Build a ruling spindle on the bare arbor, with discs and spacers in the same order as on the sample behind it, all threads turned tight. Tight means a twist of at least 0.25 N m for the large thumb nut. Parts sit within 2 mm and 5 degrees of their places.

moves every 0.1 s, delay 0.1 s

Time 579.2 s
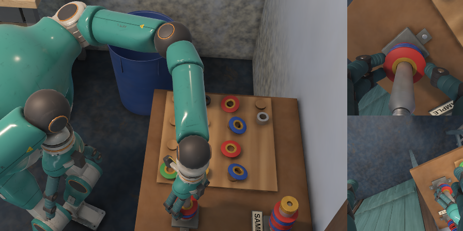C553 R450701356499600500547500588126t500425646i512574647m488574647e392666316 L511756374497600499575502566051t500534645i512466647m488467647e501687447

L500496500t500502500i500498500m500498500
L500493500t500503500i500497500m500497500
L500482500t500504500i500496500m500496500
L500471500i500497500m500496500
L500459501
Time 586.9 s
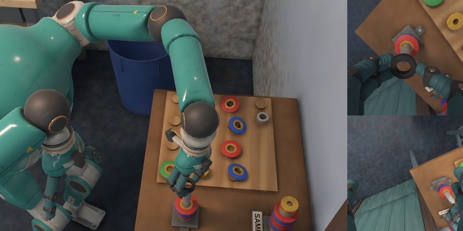C553 R450701356499600500547500588126t500425646i512574647m488574647e392666316 L511730374495600496575506565027t500522645i512477646m488477646e497676448

L500510500500500497500
L499520500500500495500
L499527500
L500529500
L501531500
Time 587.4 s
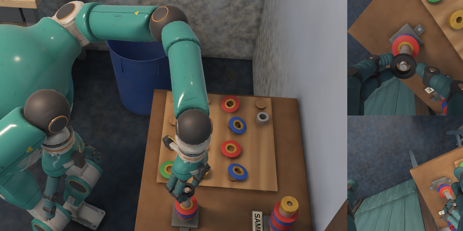C553 R450701356499600500547500588126t500425646i512574647m488574647e392666316 L511741374499600496576503565027t500522645i512477646m488477646e499679449

L500529500
L500524500
L500518500
L500510500
hold
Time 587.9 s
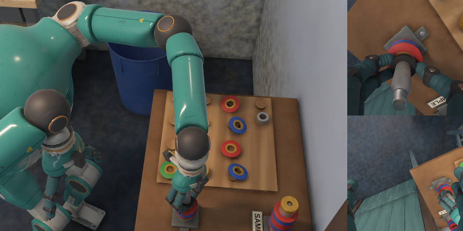C553 R450701356499600500547500588126t500425646i512574647m488574647e392666316 L511752374499600496576503565027t500522645i512477646m488478646e501684449

L500500500
hold
Lt500491497i500508498m500508498
Lt500497499i500503499m500503499
L500499500t500501500i500499500m500499500
L500497500t500502500i500498500m500498500
L500493500t500503500i500497500m500497500
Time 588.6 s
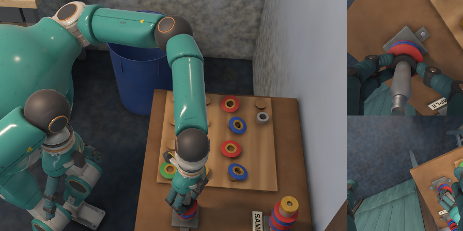C553 R450701356499600500547500588126t500425646i512574647m488574647e392666316 L511752374499600496576503565030t500524645i512476647m488476647e501684449

L500482500t500504500i500496500m500496500
L500469500t500512500i500488500m500488500
L501457500t500516500i500485500m500485500
L502452503
L509459514501500500500
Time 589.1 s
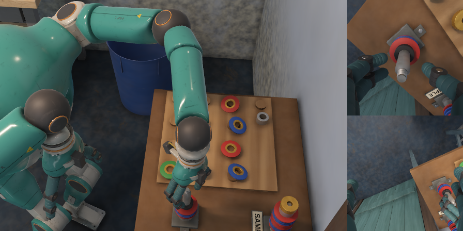C553 R450701356499600500547500588126t500425646i512574647m488574647e392666316 L511737374499600496576503565057t500537646i512463647m488464647e498677450

L516471526e502483520
L523492535
L525510539
L525524540501500500500
L524527539501500500500
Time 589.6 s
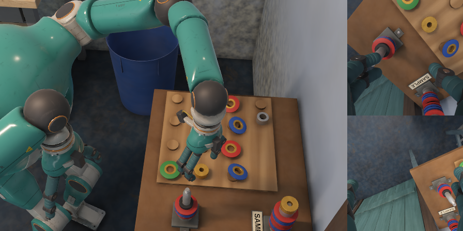C553 R450701356499600500547500588126t500425646i512574647m488574647e392666316 L521730391499600497576503565065t500542645i512459647m488460647e503674466

L524529538
L524528538501500500500
L523528538
L523528537501500500500
L523528536
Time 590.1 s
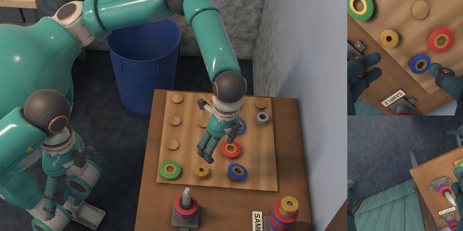C553 R450701356499600500547500588126t500425646i512574647m488574647e392666316 L535747413499600499576501565065t500542645i512459647m488460647e509681483

L521525533501500500500
L516519526
L511513517
L505507508
L502502503
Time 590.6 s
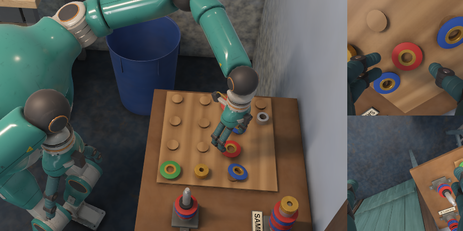C553 R450701356499600500547500588126t500425646i512574647m488574647e392666316 L543756425499600499576501565065t500542645i512459647m488460647e511686491

hold
hold
L501512496e501502494
L503524494
L502526496
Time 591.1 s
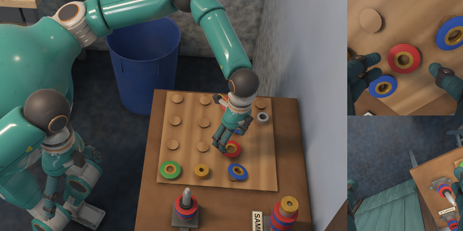C553 R450701356499600500547500588126t500425646i512574647m488574647e392666316 L544761424499600499576501565065t500542645i512459647m488460647e511687489

L501522499
L500513500
hold
hold
hold
Lt500495500i500505500m500505500
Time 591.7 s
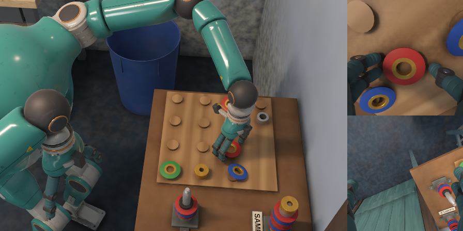C553 R450701356499600500547500588126t500425646i512574647m488574647e392666316 L544768424499600500576501565065t500542645i512459647m488460647e512690488

hold
Lt500495500i500505500m500505500
Lt500495500i500505500m500505500
Lt500495500i500505500m500505500
Lt500495500i500505500m500505500
Lt500497500i500502500m500502500
Lt500492498i500505499m500505499
Lt500487497i500509498m500509498
Lt500486497i500510498m500510498
Lt500486497i500511498m500511498
hold
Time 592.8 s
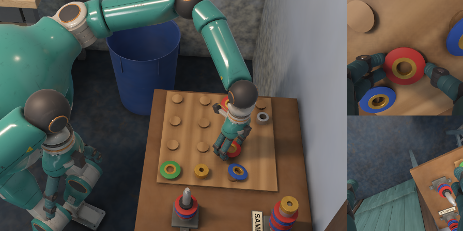C553 R450701356499600500547500588126t500425646i512574647m488574647e392666316 L544768424499600499576501565050t500534645i512467647m488467647e512690488

Li500511498
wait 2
L499488497
L496475493
L489466483
L482463474
L478463468
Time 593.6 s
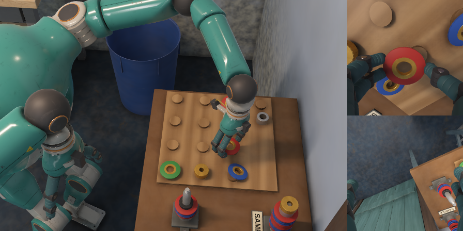C553 R450701356499600500547500588126t500425646i512574647m488574647e392666316 L539754417499600499576501565050t500534645i512467647m488467647e511685485

L477466466
L476466464500499501500e491483469
L476467463e488482468
L476467463e487484467
L476468464e487488467
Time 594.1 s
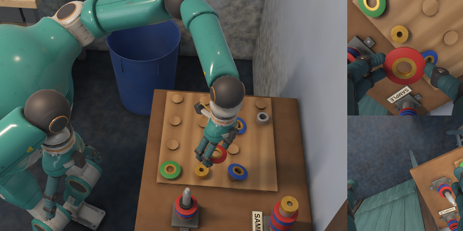C553 R450701356499600500547500588126t500425646i512574647m488574647e392666316 L527736398499600499575501566050t500534645i512467647m488467647e505676469

L475471463
L474478461
L475496462
L477512465
L483518475
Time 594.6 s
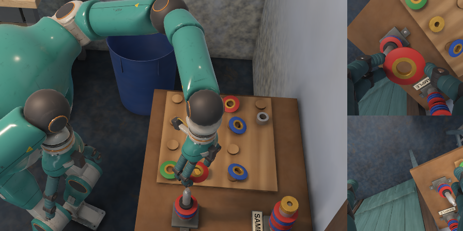C553 R450701356499600500547500588126t500425646i512574647m488574647e392666316 L513730378498600500575501566050t500534645i512467647m488467647e497675450

L490514485
L496508494
hold
hold
L500500500
L500501500
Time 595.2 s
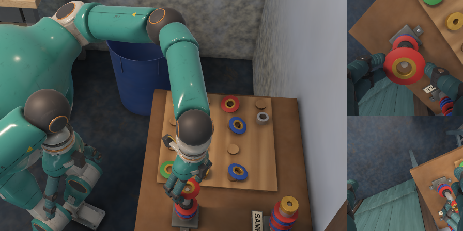C553 R450701356499600500547500588126t500425646i512574647m488574647e392666316 L511734374499600499575502566050t500534645i512467647m488467647e496677447

L500504500500501500500
L500508500
L500513500
L500517501
L500524501
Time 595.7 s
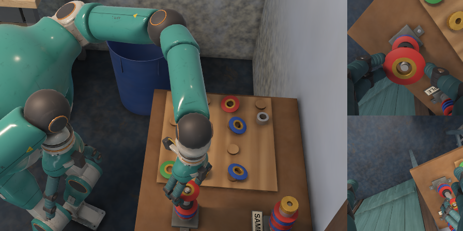C553 R450701356499600500547500588126t500425646i512574647m488574647e392666316 L511738374499600499576501565050t500534645i512467647m488467647e498679447

L500528500
L500525499
L500519500
L500510500
hold
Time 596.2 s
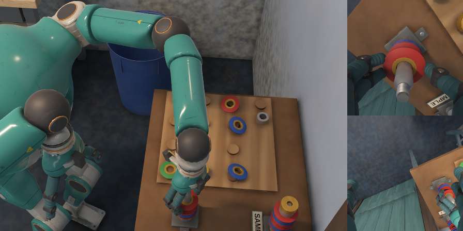C553 R450701356499600500547500588126t500425646i512574647m488574647e392666316 L511750374499600499576501566050t500534645i512467647m488467647e500684447

hold
L500500500
L500500500500500501500t500490498i500508499m500508499
Lt500496500i500503500m500503500
L500498500t500501500i500499500m500499500
L500496500t500502500i500498500m500498500
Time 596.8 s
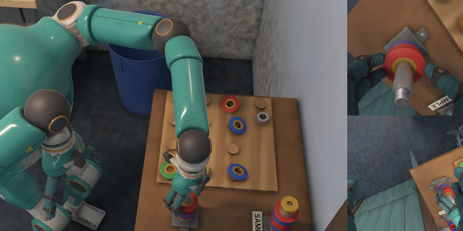C553 R450701356499600500547500588126t500425646i512574647m488574647e392666316 L511750374498600499576502565052t500535646i512466647m488466647e500684447

L500493500t500503500i500497500m500497500
L500482500t500504500i500496500m500496500
L501470501t500506500i500495500m500494500
L504463503500498500500
L507462506500495500500
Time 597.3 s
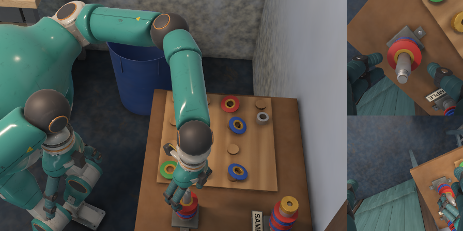C553 R450701356499600500547500588126t500425646i512574647m488574647e392666316 L511739374498600499575502566064t500541646i512461647m488460647e498679448

L514470512500490500500
L520481518500484500500i500499500
L524492521501482500500
L525499522501481500500
L525506522500481500500
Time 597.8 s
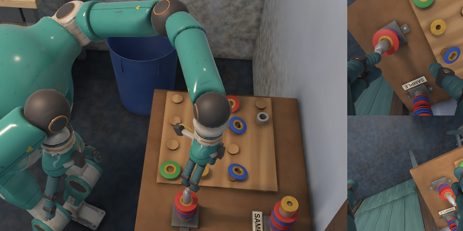C553 R450701356499600500547500588126t500425646i512574647m488574647e392666316 L522730384498600499554502584066t500542646i512459647m488459647e500675455

L524511521500482500500e507500517
L523516520500482500500
L521518518500481499500
L519522517500482500500
L518524516500482500500
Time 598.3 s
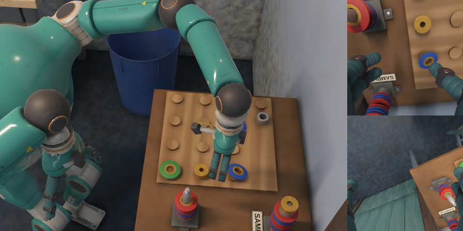C553 R450701356499600500547500588126t500425646i512574647m488574647e392666316 L533738394499600498522502598066t500542646i512459647m488459647e504677463

L517526516500481500500
L516525515500482500500
L517525515500482500500
L517524514500482500500
L515521513500488500500
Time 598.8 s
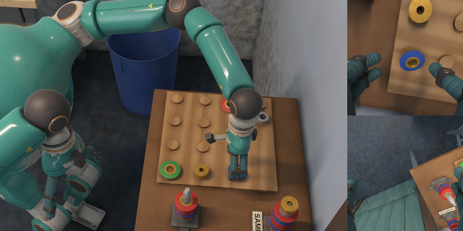C553 R450701356499600500547500588126t500425646i512574647m488574647e392666316 L543752402499600498487502599066t500542646i512459647m488459647e508683468

L511516510500494500500
L506509505
L502503501500499499500
L500500500
hold
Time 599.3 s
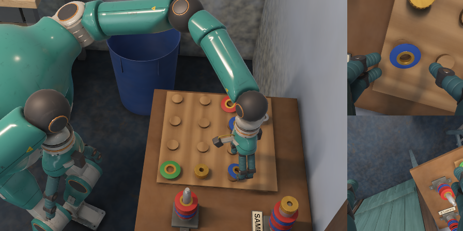C553 R450701356499600500547500588126t500425646i512574647m488574647e392666316 L546757405500600498481502598066t500542646i512459647m488459647e509685469

L500500499
L503503491499500500500
L505507482498500500500
L507512478497500499500
L507514479497501499500
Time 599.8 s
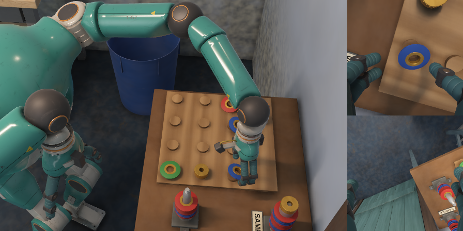C553 R450701356499600500547500588126t500425646i512574647m488574647e392666316 L548759399500600496481504598066t500542646i512459647m488459647e508689463

L504516487
L501515494
L498509496
L494503493
L492500492
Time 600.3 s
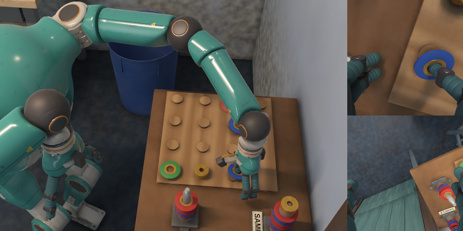C553 R450701356499600500547500588126t500425646i512574647m488574647e392666316 L548765394501600494482506598066t500542646i512459647m488459647e508693459

L493498493
L496492497
L498486502
L497485512501499500500
L493488520503499501500
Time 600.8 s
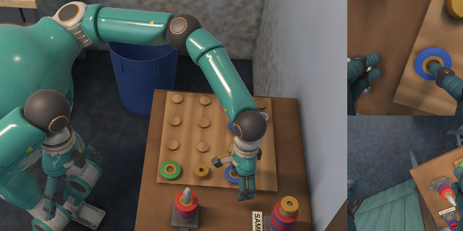C553 R450701356499600500547500588126t500425646i512574647m488574647e392666316 L545760394501600495481505598066t500542646i512459647m488459647e508689460

L492492522504500501500
L492496520
L495498511502500500500
L498500504
hold
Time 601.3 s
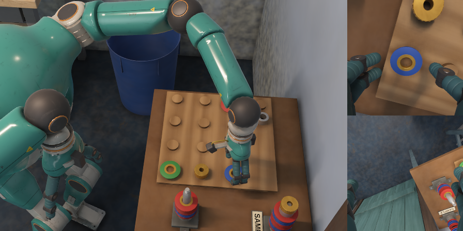C553 R450701356499600500547500588126t500425646i512574647m488574647e392666316 L542758402501600499481501598066t500542646i512459647m488459647e508685467

hold
L505509502500507500500
L509518504500513500500
L507523503500510500500
L503520501500504500500
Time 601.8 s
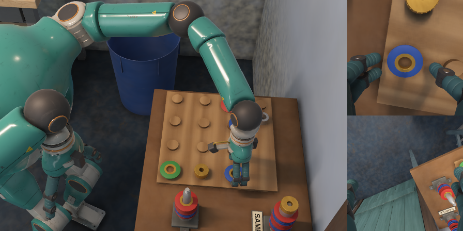C553 R450701356499600500547500588126t500425646i512574647m488574647e392666316 L545766403500600499494501600066t500542646i512459647m488459647e509689467

L500513500
hold
hold
hold
Lt500495500i500505500m500505500
hold
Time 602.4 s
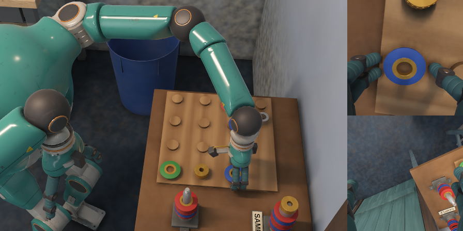C553 R450701356499600500547500588126t500425646i512574647m488574647e392666316 L545768403500600499494501600062t500540646i512461647m488461647e510691467

Lt500495500i500505500m500505500
Lt500495500i500505500m500505500
Lt500495500i500505500m500505500
Lt500495500i500505500m500505500
Lt500499500i500501500m500501500
Lt500494499i500504499m500504499
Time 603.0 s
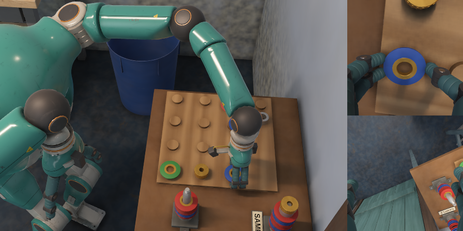C553 R450701356499600500547500588126t500425646i512574647m488574647e392666316 L545768403500600499494501600052t500535646i512467647m488466647e510691467

Lt500489497i500507498m500508498
Lt500485497i500510498m500511498
Lt500486497
Lt500486497i500511498m500511498
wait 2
L499489499
L497478497500502500500
L492470492500508500500
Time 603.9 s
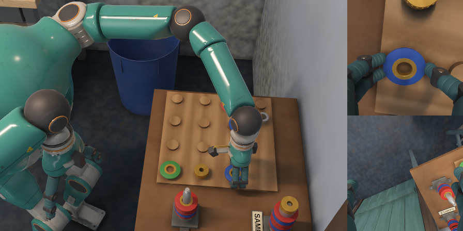C553 R450701356499600500547500588126t500425646i512574647m488574647e392666316 L544765403500600499494501600050t500534645i512468646m488467647e509689467

L487467489500514500500
L483468486500516500500
L481469484500517500500
L481470483500517500500
L481471483500517501500
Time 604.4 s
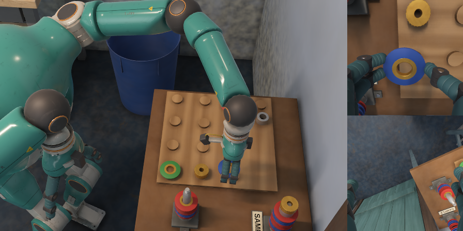C553 R450701356499600500547500588126t500425646i512574647m488574647e392666316 L536748396500600499521501598050t500534645i512468646m488467647e506681464

L480471483500517501500e490486486
L479471482500517500500
L479471482500517500500
L480473483500517500500
L477479480500518500500
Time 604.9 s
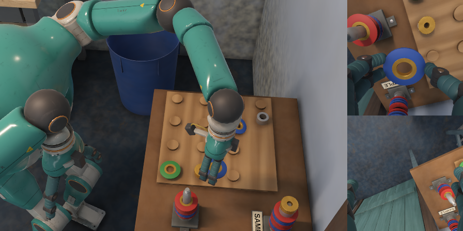C553 R450701356499600500547500588126t500425646i512574647m488574647e392666316 L525732387499600499551501586050t500534645i512468646m488467647e500675456

L474487478500517500500
L474502478500517500500
L477514480500515500500
L483517486500510501500
L489513491
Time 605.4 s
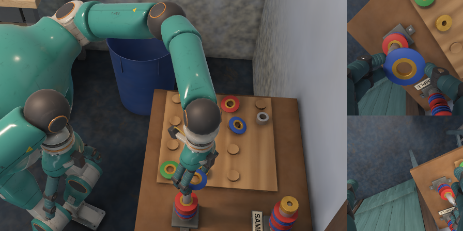C553 R450701356499600500547500588126t500425646i512574647m488574647e392666316 L512731376499600500574501567050t500534645i512468646m488467647e496676448

L495507496500501500500
hold
hold
L500500500499500500500
hold
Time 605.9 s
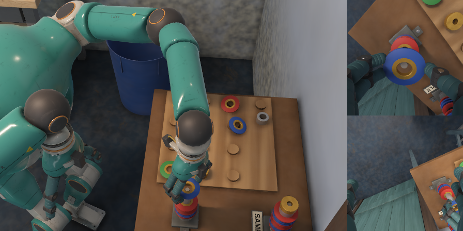C553 R450701356499600500547500588126t500425646i512574647m488574647e392666316 L511734374499600500576501565050t500534645i512468646m488467647e496677447

hold
L500503500
L500507500
L500512500
L499515500
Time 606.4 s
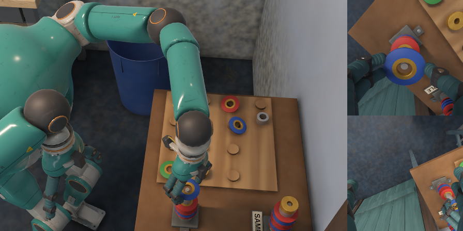C553 R450701356499600500547500588126t500425646i512574647m488574647e392666316 L511736374499600499576502565050t500534645i512468646m488467647e497678447

L499521500
L500524501
L500523500
L500516500
L500509500
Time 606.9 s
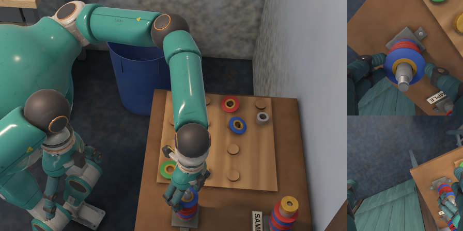C553 R450701356499600500547500588126t500425646i512574647m488574647e392666316 L510747374499600499576502565050t500534645i512468646m488467647e499682447

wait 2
L500500500
Lt500490498i500508499m500509499
Lt500496500i500503500m500503500
L500498500t500501500i500499500m500499500
L500496500t500502500i500498500m500498500
L500493500t500503500i500497500m500497500
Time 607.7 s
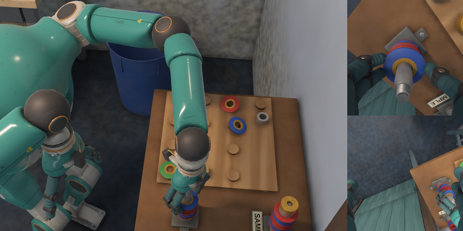C553 R450701356499600500547500588126t500425646i512574647m488574647e392666316 L510748374499600499576502565053t500535646i512466647m488465647e499682447

L500482500t500504500i500496500m500496500
L501470501t500506500i500494500m500495500
L504461506
L508460515
L516476528i500498500
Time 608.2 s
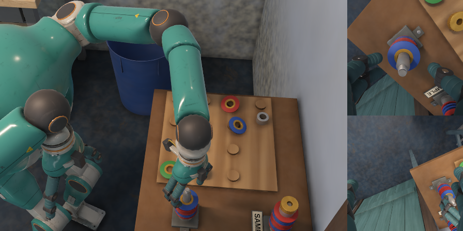C553 R450701356499600500547500588126t500425646i512574647m488574647e392666316 L511734376499600499576502565064t500541646i512460647m488460647e498676450

L522495539501500500500m500499500
L525510545e515498541
L524516544e514502541
L523518544e512504541
L523519543
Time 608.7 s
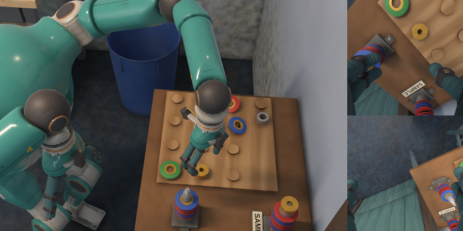C553 R450701356499600500547500588126t500425646i512574647m488574647e392666316 L523735397499600500576501565066t500542646i512459647m488459647e505675471

L524519543
L524519542
L523519543
L523519543
L524519543
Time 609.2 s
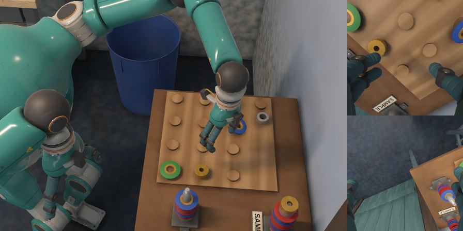C553 R450701356499600500547500588126t500425646i512574647m488574647e392666316 L536745421499600500576501565066t500542646i512459647m488459647e509680491

L524518542
L522518541
L521517537e497506523
L516513529
L511508519
